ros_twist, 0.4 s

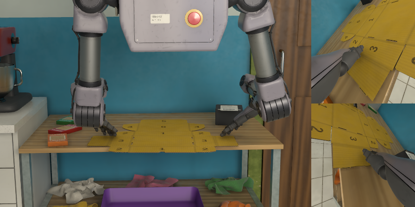R 445 -314 825, -11 -12 -99, 68 71 -16, 30, tips 55 104 74, 30 143 97, 5 154 102, -20 145 98, -44 122 85. L 458 258 824, -13 8 -99, -86 49 16, 30, tips 55 -104 74, 30 -143 97, 5 -154 101, -20 -145 97, -44 -122 85. Base. Camera -1346 89 1309, 98 -3 -18, -3 -100 -1

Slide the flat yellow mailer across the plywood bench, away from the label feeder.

right_twist: {linear: {x: -0.041, y: 0.000, z: 0.000}, angular: {x: 0.00, y: -0.01, z: 0.06}}
right_gripper: {position: 0.028}
right_thumb: {thumb_x: 0.000, thumb_y: 0.000, thumb_z: 0.000}
right_index: {index_x: 0.000, index_y: 0.000, index_z: 0.000}
right_middle: {middle_x: 0.000, middle_y: 0.000, middle_z: 0.000}
right_ring: {ring_x: 0.000, ring_y: 0.000, ring_z: 0.000}
right_little: {little_x: 0.000, little_y: 0.000, little_z: 0.000}
left_twist: {linear: {x: -0.070, y: 0.009, z: 0.000}, angular: {x: 0.00, y: 0.00, z: 0.00}}
left_gripper: {position: 0.028}
left_thumb: {thumb_x: 0.000, thumb_y: 0.000, thumb_z: 0.000}
left_index: {index_x: 0.000, index_y: 0.000, index_z: 0.000}
left_middle: {middle_x: 0.000, middle_y: 0.004, middle_z: 0.003}
left_ring: {ring_x: 0.000, ring_y: 0.000, ring_z: 0.000}
left_little: {little_x: 0.000, little_y: 0.000, little_z: 0.000}
cmd_vel: {linear: {x: 0.000, y: 0.000}, angular: {z: 0.000}}
